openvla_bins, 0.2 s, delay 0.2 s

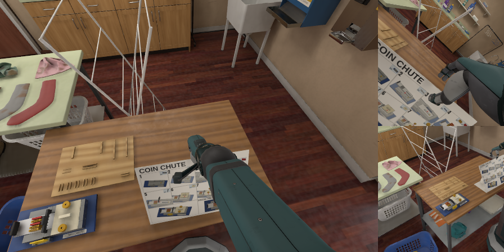R 20 108 570, -1 58 82, -19 -80 56, 52, tips 16 14 125, 21 81 126, 4 81 125. Base. Head 85 55. Camera 825, 0 -57 -82

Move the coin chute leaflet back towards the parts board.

128 136 138 128 128 128 133 127 126 128 128 128 128 128 128 128 128 128 128 128 128
